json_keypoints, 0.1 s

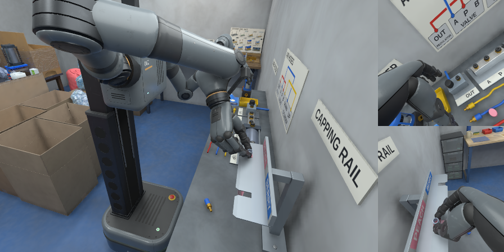R 510 -291 1052, 69 0 -72, -22 -95 -21, 3, tips 16 32 123, 24 58 125, 6 45 64, -14 42 56. L 454 377 1030, 1 1 -100, -100 0 -1, 96, tips 17 13 122, 29 -106 123, 6 -107 125, -18 -107 121. Base. Camera 469 -716 1358, -22 83 -51, 96 28 3
{"right": {"points": [427.3, -291.3, 1139.2, 512.6, -280.6, 1054.7, 507.6, -302.2, 1050.0], "thumb": [16.2, 32.4, 123.4], "index": [24.5, 58.0, 125.0], "middle": [5.6, 45.1, 63.9], "ring": [-13.5, 42.3, 56.4]}, "left": {"points": [453.7, 376.2, 1149.6, 396.4, 376.8, 1029.3, 512.4, 376.8, 1029.9], "thumb": [16.9, 12.6, 122.0], "index": [29.1, -106.0, 123.5], "middle": [5.6, -106.9, 124.6], "ring": [-18.0, -107.0, 121.0]}, "base": [0.0, 0.0, 0.000]}

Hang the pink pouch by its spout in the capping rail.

{"right": {"points": [427.6, -291.2, 1143.3, 513.1, -279.0, 1059.0, 507.3, -303.9, 1053.6], "thumb": [16.1, 29.9, 123.4], "index": [24.5, 61.5, 125.0], "middle": [5.6, 45.2, 64.3], "ring": [-13.5, 42.4, 56.4]}, "left": {"points": [454.0, 376.0, 1149.5, 396.6, 376.7, 1029.3, 512.6, 376.7, 1029.8]}}
